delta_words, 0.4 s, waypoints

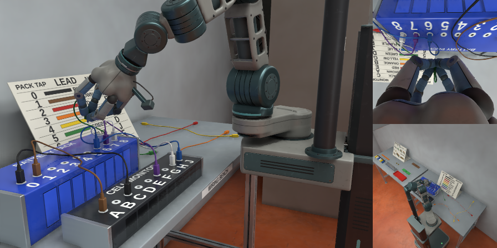R -234 158 804, -62 72 32, -77 -46 -45, 5, tips 0 -8 156, 9 0 157, 0 17 155, -17 0 155. Base. Camera 360, 0 23 97, 100 1 0

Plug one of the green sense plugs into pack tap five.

R left 3 down 43 near 19 tipaway 0 close 5t500519487i470500477m500471481r527500482 B500500500
